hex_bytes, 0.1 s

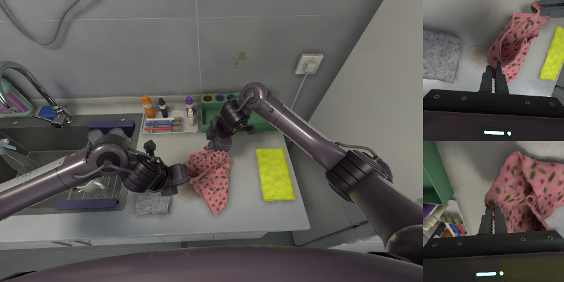R 0 622 400, -31 94 12, 13 17 -98, 4. L -91 596 249, 30 91 29, 92 -36 17, 4. Base. Camera 722, 0 83 56, 100 0 0

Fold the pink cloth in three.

8217F878C83E7F3819F418367F37BB8258308A5F29800800800
